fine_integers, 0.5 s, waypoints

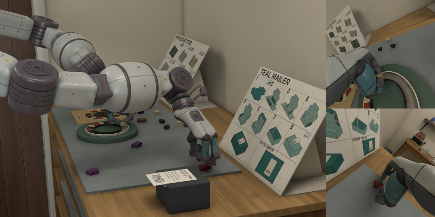R 890 -276 919, 1 0 -100, 37 -93 0, 14, tips 24 34 133, 26 83 136, 9 54 93. L 673 156 924, -1 -2 -100, -80 -59 2, 7, tips 24 -37 133, 27 -74 135, 9 -55 81. Base. Camera 610 -1756 1506, 11 96 -27, 99 -12 -2
89047,-27618,91897,-30828,-5908,-114,1383,2431,3402,13336,2601,8265,13576,880,5385,9295,67259,15621,92382,27838,-14054,-75,705,2382,-3692,13322,2665,-7389,13541,873,-5485,8122,0,0,0

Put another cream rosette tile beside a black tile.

89405,-27547,90877,-30833,-6098,-220,1379,2437,3370,13335,2604,8270,13572,882,5387,9264,67216,15565,92217,28076,-14157,86,0,2419,-4007,13183,2685,-7042,13390,875,-5433,8152,0,-6,-1
